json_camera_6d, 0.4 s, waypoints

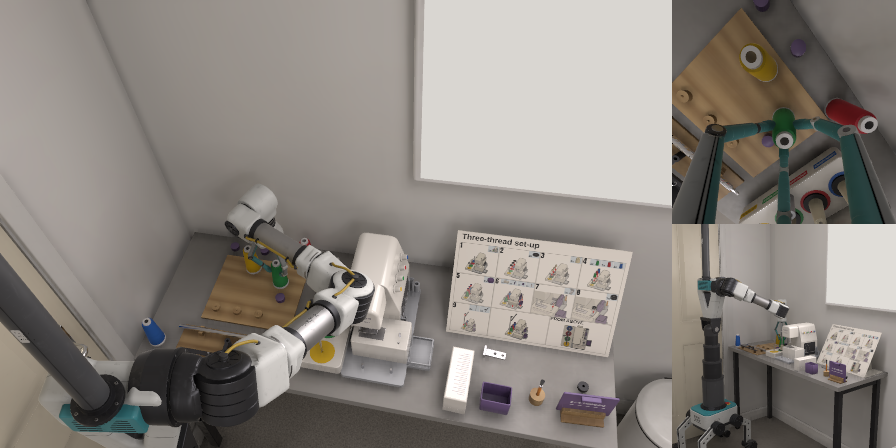R -171 129 1787, 9 63 77, 99 -14 0, 29, tips 0 -21 199, 19 11 199, -18 10 199. Base. Camera 2281, -9 -63 -77
{"arm": {"position": [-0.171, 0.129, 1.787], "rotation": [-0.113, -0.764, 0.636, 0.990, -0.144, 0.003], "gripper": 0.029, "thumb": [0.000, -0.021, 0.199], "index": [0.019, 0.011, 0.199], "middle": [-0.018, 0.010, 0.199]}, "base": [0.000, 0.000, 0.000]}

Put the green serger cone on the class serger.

{"arm": {"position": [-0.169, 0.121, 1.774], "rotation": [-0.113, -0.763, 0.636, 0.990, -0.144, 0.003], "gripper": 0.014, "thumb": [0.000, -0.011, 0.196], "index": [0.004, 0.004, 0.194], "middle": [-0.003, 0.002, 0.194]}, "base": [0.000, 0.000, 0.000]}
